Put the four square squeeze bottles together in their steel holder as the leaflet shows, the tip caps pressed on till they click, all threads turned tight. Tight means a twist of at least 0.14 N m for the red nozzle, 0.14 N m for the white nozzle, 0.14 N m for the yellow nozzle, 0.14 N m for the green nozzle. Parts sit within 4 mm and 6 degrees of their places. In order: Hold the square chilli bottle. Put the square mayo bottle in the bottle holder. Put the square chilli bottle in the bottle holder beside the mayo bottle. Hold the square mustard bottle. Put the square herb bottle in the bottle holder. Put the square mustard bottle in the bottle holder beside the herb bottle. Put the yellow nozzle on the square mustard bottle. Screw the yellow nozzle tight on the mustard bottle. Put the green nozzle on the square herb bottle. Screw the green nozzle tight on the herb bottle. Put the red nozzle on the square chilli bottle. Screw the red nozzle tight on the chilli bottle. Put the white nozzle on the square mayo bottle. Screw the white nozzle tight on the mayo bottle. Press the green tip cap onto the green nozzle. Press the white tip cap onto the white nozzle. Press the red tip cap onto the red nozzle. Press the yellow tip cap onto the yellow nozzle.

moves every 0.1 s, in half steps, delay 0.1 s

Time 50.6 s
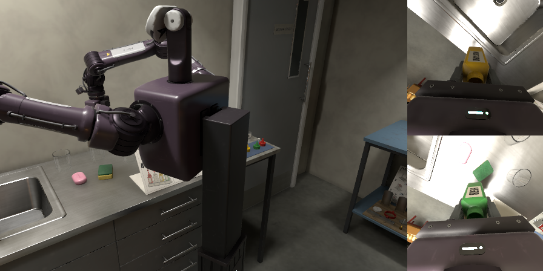C523 R391619548500600500527500596046e464532564 L329629445501600500528500596046e387545399

hold
R503498501500502500500
hold
R504500500
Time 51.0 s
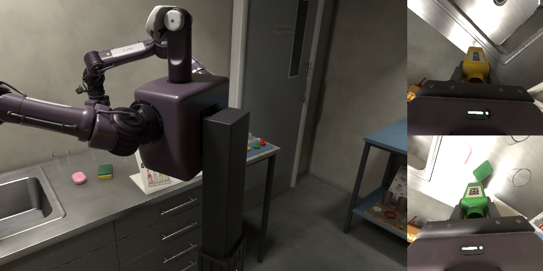C523 R391619548500600500528500596046e464532564 L329629445500600500528500596046e387545399

hold
hold
hold
B499497498
B496488492
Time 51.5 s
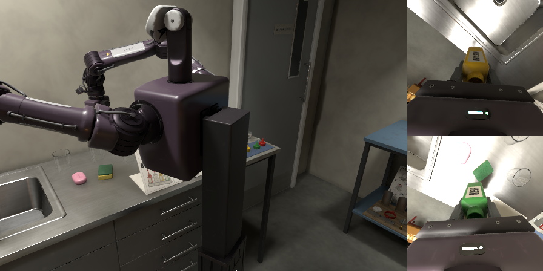C523 R391619548500600500528500596046e464532564 L329629445500600500528500596046e387545399

L507496502 B492475484
B488462476
B484452470
L513490510499500503500 B482445466
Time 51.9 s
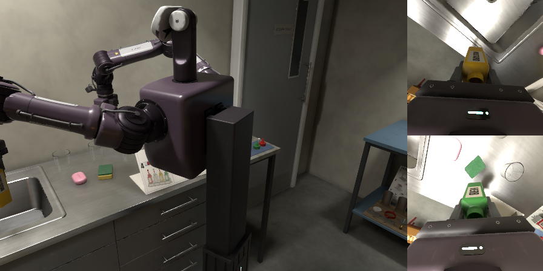C523 R401619558501600501532499595046e477532573 L336630458501600501532499595046e392545410

B481443464
L502500495 B482445465
B483450468
B486458473
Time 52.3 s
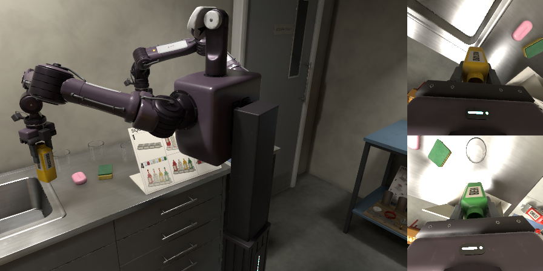C523 R435619587500600499542501591046e508532591 L358628494500600500543501590046e407545438

B490469480
B494482487
B497492494
B499491494
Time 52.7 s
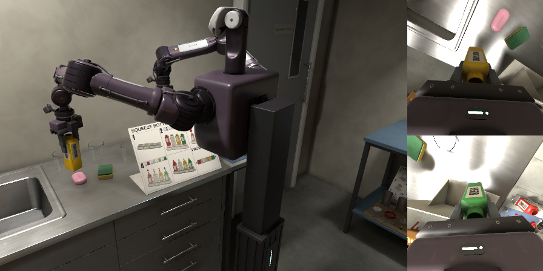C523 R454619601500600500548501588046e527532599 L372628513500600500548501588046e417545454

B499480488
B497466480
B496454473
B495446468
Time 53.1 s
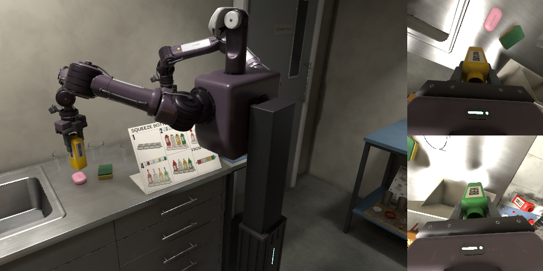C523 R464619609501600501552499586046e545532609 L378630525501600501552499585046e425544471

B494442465
B494442465
B494446467
B495453471
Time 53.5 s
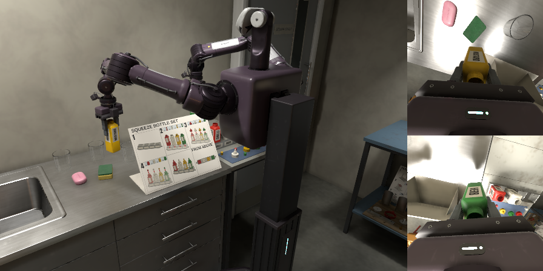C523 R497619633499600499560501580046e569532621 L403628558499600499560501580046e439545493

B496462476
B497472483
B498485491
B500493495
